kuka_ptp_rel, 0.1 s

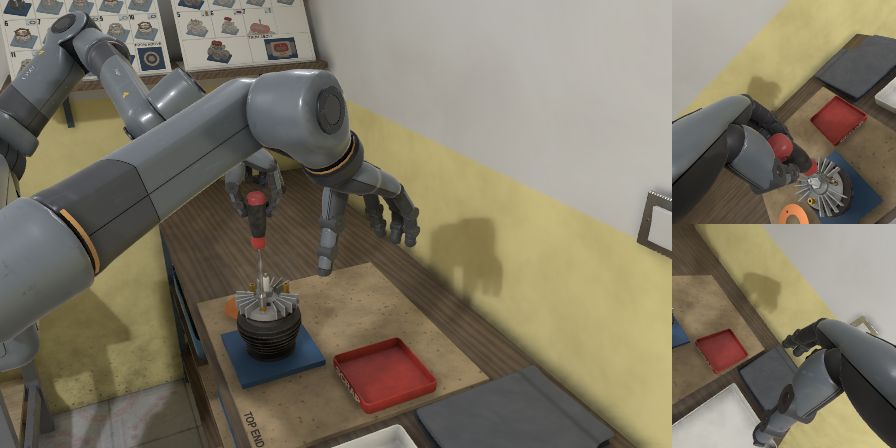R joints 68 111 -45 119 112 -65 13, 515 -334 418, 0 0 -100, 94 35 0, 96, tips 17 -13 122, 29 106 123, 6 107 125, -18 107 121. L joints 122 62 -95 130 82 -65 86, 488 -16 353, -1 0 -100, -98 21 1, 22, tips 16 -27 123, 25 -67 125, 6 -64 124, -13 -41 57. Torso joints 722. Base. Camera 222 -862 738, 40 81 -43, 89 -45 -2

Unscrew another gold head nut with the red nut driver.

R: PTP_REL {A1 0.02, A2 -0.16, A3 0.04, A4 0.06, A5 -0.18, A6 -0.08, A7 0.21}
L: PTP_REL {A1 1.74, A2 -4.35, A3 -0.24, A4 -3.11, A5 4.14, A6 -6.65, A7 10.96}
L: GRIP(7.8)
